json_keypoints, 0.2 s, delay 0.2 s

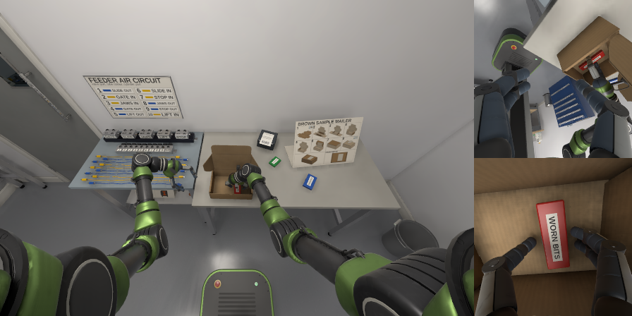R 605 1 822, 18 -1 -98, -3 -100 1, 56, tips 0 -35 145, 12 35 147, -12 41 146. L 553 251 963, -16 -50 -85, 63 -72 30, 72, tips 0 45 146, 12 -44 147, -12 -44 147. Base. Head 0 52. Camera 109 2 1736, 61 0 -79, 0 -100 0
{"right": {"points": [583.2, 2.8, 939.7, 606.1, 39.5, 821.5, 603.9, -36.7, 822.0], "thumb": [0.0, -35.1, 145.1], "index": [11.5, 34.9, 147.0], "middle": [-11.5, 41.5, 146.4]}, "left": {"points": [572.4, 310.5, 1065.0, 581.5, 218.1, 976.3, 524.2, 284.1, 949.0], "thumb": [0.0, 45.0, 145.5], "index": [11.5, -43.6, 146.5], "middle": [-11.5, -43.7, 146.8]}, "base": [0.0, 0.0, 0.000], "head": [-0.001, 0.909]}

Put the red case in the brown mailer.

{"right": {"points": [580.9, -2.2, 998.0, 604.3, 48.5, 880.2, 601.4, -53.4, 879.9], "thumb": [0.0, -47.2, 146.1], "index": [11.5, 45.4, 146.5], "middle": [-11.5, 57.0, 146.7]}, "left": {"points": [572.5, 325.9, 1068.8, 584.7, 232.1, 981.9, 526.7, 296.5, 952.4], "thumb": [0.0, 44.7, 145.5], "index": [11.5, -43.9, 146.5], "middle": [-11.5, -43.6, 146.8]}, "head": [-0.003, 0.910]}
